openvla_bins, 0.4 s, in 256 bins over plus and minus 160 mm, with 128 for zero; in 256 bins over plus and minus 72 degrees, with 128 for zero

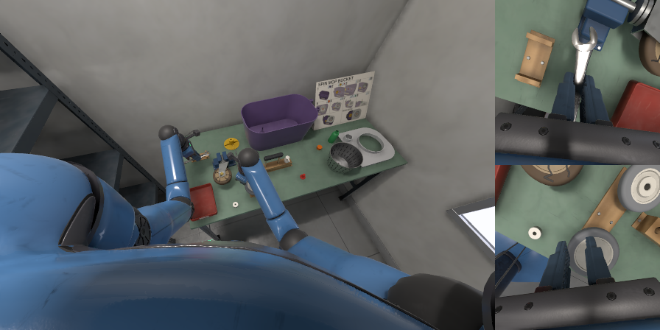R -13 69 783, -7 41 91, 49 -78 39, 24. L -267 -42 882, 27 39 88, 46 75 -47, 13. Base. Camera 853, 0 -52 -85

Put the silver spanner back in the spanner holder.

62 102 148 123 134 137 65 117 102 184 128 136 142 0 128 128 128
